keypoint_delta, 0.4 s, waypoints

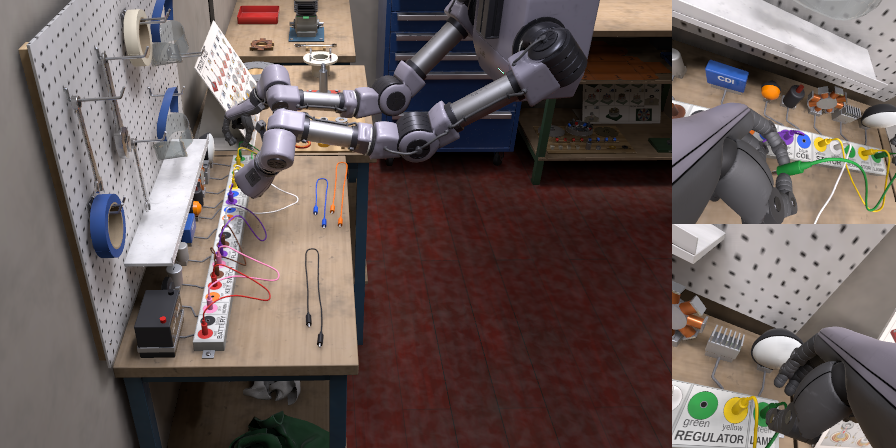R -273 914 1766, -6 100 -2, -94 -5 34, 24, tips 15 27 124, 22 66 125, 5 66 126, -11 40 66, -27 38 60. L -194 882 1513, 14 56 82, 84 -51 21, 1, tips 15 -35 108, 22 -56 109, 5 -45 63, -12 -43 55, -28 -39 51. Base. Camera 1000, 0 56 83, 100 0 0

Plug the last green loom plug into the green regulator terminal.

R510465467508490458511494433t500501500i500500500m500500500r500500500l500500500 L500500500496503499504498501t502494498i500506496m500501501r500501501l500499500 B500500500
